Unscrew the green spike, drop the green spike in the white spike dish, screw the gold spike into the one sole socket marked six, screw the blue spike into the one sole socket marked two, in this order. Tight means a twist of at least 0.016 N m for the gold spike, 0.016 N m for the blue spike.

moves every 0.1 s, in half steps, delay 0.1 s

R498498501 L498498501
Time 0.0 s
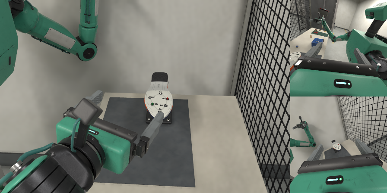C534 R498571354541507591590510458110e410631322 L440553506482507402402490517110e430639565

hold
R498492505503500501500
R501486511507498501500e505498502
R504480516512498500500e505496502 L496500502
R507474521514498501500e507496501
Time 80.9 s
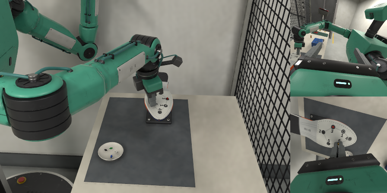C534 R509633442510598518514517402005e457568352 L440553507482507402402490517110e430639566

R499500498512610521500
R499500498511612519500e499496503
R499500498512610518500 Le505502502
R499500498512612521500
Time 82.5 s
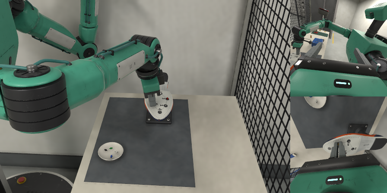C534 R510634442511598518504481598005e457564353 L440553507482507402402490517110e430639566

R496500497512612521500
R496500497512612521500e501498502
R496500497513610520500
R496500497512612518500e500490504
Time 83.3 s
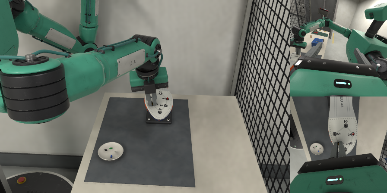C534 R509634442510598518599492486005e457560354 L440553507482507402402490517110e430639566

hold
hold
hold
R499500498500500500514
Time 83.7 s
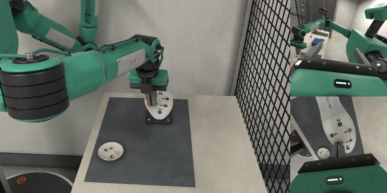C534 R509634442510598517597495475005e457560354 L440553507482507402402490517110e430639566

R499500498500500500507
hold
hold
R497498499499474494497
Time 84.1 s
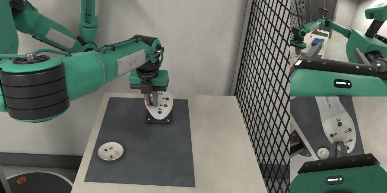C534 R509634442510598517597495475013e457560354 L440553507482507402402490517110e430639566

R497496499495432487500e500502500
R497498499489400481500
R499498498487390480500
R496498497487388480500e502514499
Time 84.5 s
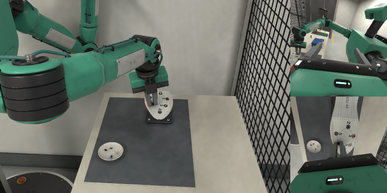C534 R509634442510598517592484536009e457562353 L440553507482507402402490517110e430639566

R498498496488388479500
R497498499489388481500e502512499
R497498499488388482505
R497498499488390479500e501504502
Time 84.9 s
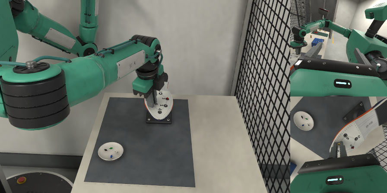C534 R509634441510598518532480592014e457564353 L440553507482507402402490517110e430639566

R497498499488390479497
R499496498488390479500
R499498498487388480500e501508502
R499500498488388479500
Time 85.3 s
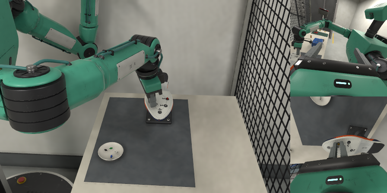C534 R509634441511598518453489587011e457565352 L440553507482507402402490517110e430639566

R497498499488388479500
R496498497488390479500e500504500
R496498497487390480500
R497498499487390480500
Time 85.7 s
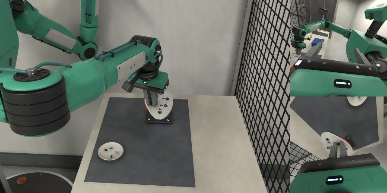C534 R509634441510598518403506525011e457566352 L440553507482507402402490517110e431639566

R497498499488390479500e502506504
R497498499488388479500 Le494500494
R499498498488388479500
R497498499488388479500
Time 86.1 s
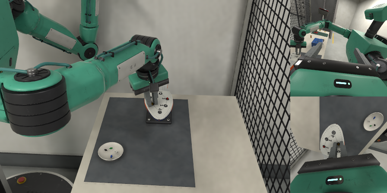C534 R509633442510598518418519446011e457566352 L440553507482507402402490517110e430639566

R496500497487390480500
R499498498488390479500
R499498498488390479500e502504504
R498500496488388479500
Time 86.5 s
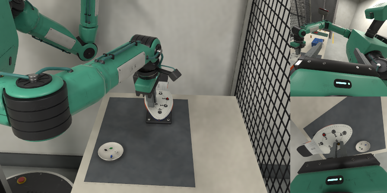C534 R509634441510598518486519403011e457568352 L440553507482507402402490517110e430639566

R497498499488388479500
R497500499488390479500e501506502
R497498499488390479500
R497498499490412485500
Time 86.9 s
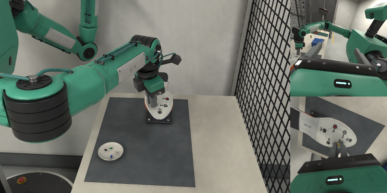C534 R509634442510598518564507423011e457569352 L440553507482507402402490517110e430639566

R497498499495456491500
R499498498
R498498496500500500500
hold
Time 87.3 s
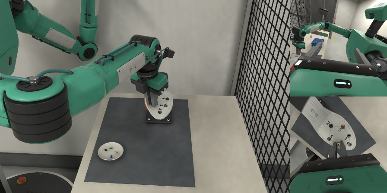C534 R509634441510598518578503437011e457570352 L440553507482507402402490517110e430639566

R497498499500500500489
hold
hold
hold
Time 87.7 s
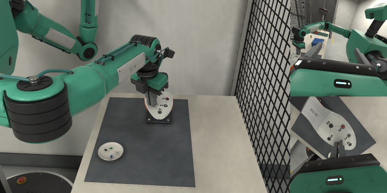C534 R509634441510598518578503437005e457570352 L440553507482507402402490517110e430639566

R499498498503524505500e501498502
R499498498508568511500 Le502502499
R499498498511600517500e501496502
R499498498512610518500 Le505502502
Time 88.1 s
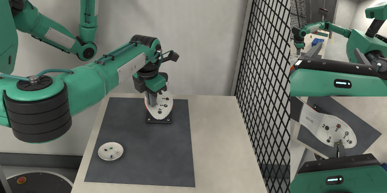C534 R509634442510598518544512411005e457570352 L439554507482507402402490517110e430639565

R499498498512610521500e501490506
R499498498512612521500 Le504502500
R499498498512612521500
R499498498511612519500
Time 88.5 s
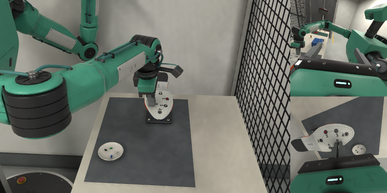C534 R509634442510598518464520409005e457567352 L440553507482507402402490517110e430639566

R498500496512612518500
R498500496513610520500
R498500496512612521500e502500504
R498500496512612521500
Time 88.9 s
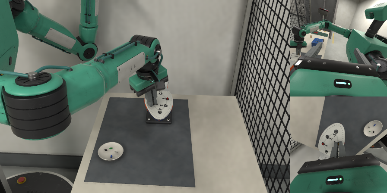C534 R509634442510598518407516466005e457567352 L440553507482507402402490517110e430639565

R498500496512612521500e500492504
R498500496513610520500
R498500496512612521500
R498500496512610521500e502496504
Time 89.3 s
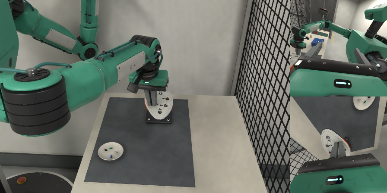C534 R510634442510598518411501546005e457566352 L440553507482507402402490517110e431639566

R498500496512612521500
R496500497513612520500
R496500497513612520500e500498500
R496500497512610521500
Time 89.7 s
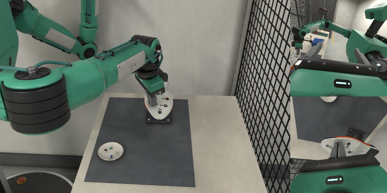C534 R510634442511598519473485595005e457565352 L440553507482507402402490517110e430639566

R496500497512612521500e502488508
R496500497512612521500
R496500497513612520500
R496500497513610520500e501498502
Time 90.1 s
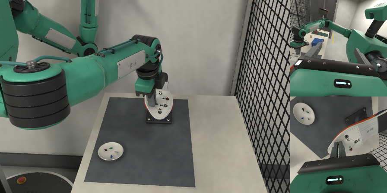C534 R510634442510598518553479582005e457563353 L440553507482507402402490517110e430639566

R496500497512612521500
R496500497511612519500e501490506
R496500497512610518500
R497500499513612520500e501492506
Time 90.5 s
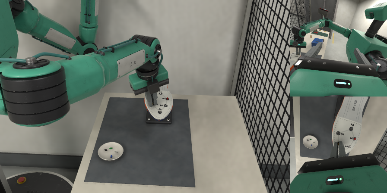C534 R509634441511598518598487515005e457561353 L440553507482507402402490517110e430639566

R497500499509586516500
R497498499504542507500
hold
R497498499500502500500
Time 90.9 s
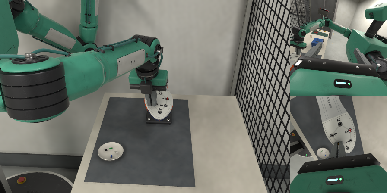C534 R509634441510598518597494475005e457560354 L440553507482507402402490517110e430639566

hold
hold
hold
hold
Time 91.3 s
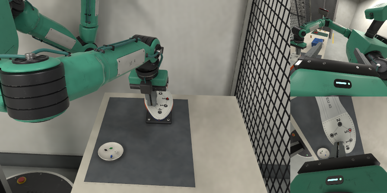C534 R509634441510598517597494475005e457560354 L440553507482507402402490517110e430639566

hold
hold
hold
R498498501500500500515
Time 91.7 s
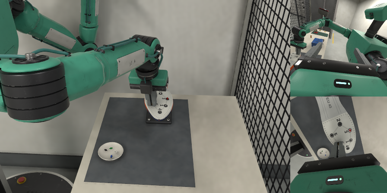C534 R509634441510598517597494475005e457560354 L440553507482507402402490517110e430639566

R498498501500500500507
hold
hold
R498500496498476496500
